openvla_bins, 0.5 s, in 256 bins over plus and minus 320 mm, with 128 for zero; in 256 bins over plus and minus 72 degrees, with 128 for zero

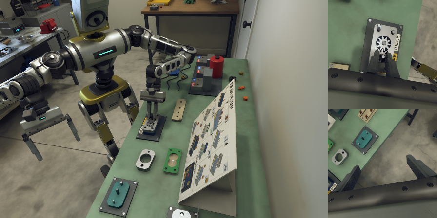R -340 122 653, 34 90 27, -79 43 -43, 110. L -57 31 967, -7 96 26, -96 -13 24, 16. Base. Camera 1558, -6 -76 -65

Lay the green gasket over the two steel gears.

128 128 128 128 128 128 255 132 123 107 126 127 128 83 128 128 128
